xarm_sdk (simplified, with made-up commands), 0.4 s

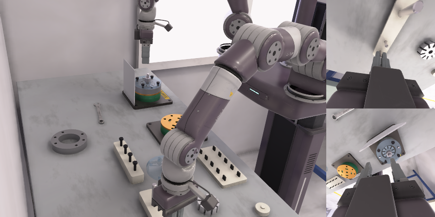R 348 -378 1053, 0 0 -100, -33 -94 0, 56. L 554 334 906, 0 0 -100, -97 -24 0, 7. Base. Camera 839 833 1527, -38 -79 -47, -91 41 6
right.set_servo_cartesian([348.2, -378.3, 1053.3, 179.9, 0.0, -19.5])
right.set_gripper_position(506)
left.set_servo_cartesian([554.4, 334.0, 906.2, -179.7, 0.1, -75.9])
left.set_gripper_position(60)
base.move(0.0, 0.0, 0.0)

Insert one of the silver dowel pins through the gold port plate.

right.set_servo_cartesian([348.2, -378.5, 1053.3, 180.0, -0.1, -19.5])
left.set_servo_cartesian([554.3, 333.8, 931.6, -179.7, 0.1, -75.9])
left.set_gripper_position(0)
base.move(-0.1, 0.0, 0.0)
